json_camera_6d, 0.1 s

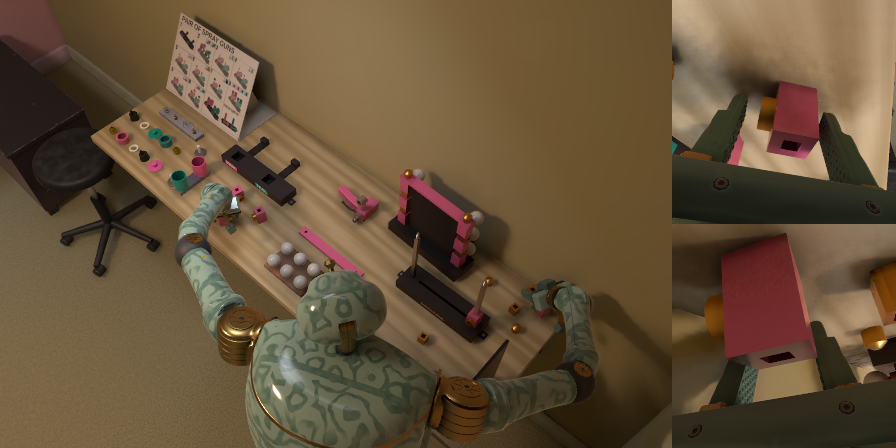R 573 193 1836, -23 -6 97, -93 32 -20, 42. L -357 -25 2031, -5 26 97, -97 20 -10, 61. Base. Camera 1641, -3 -59 -81
{"right": {"position": [0.573, 0.193, 1.836], "rotation": [0.304, 0.944, 0.125, -0.926, 0.324, -0.196], "gripper": 0.042}, "left": {"position": [-0.357, -0.025, 2.031], "rotation": [0.220, 0.946, -0.239, -0.974, 0.200, -0.103], "gripper": 0.061}, "base": [0.000, 0.000, 0.000]}

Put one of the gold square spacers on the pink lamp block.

{"right": {"position": [0.574, 0.196, 1.841], "rotation": [0.304, 0.945, 0.124, -0.926, 0.323, -0.195], "gripper": 0.042}, "left": {"position": [-0.357, -0.021, 2.036], "rotation": [0.221, 0.946, -0.237, -0.974, 0.201, -0.104], "gripper": 0.061}, "base": [0.000, 0.000, 0.000]}
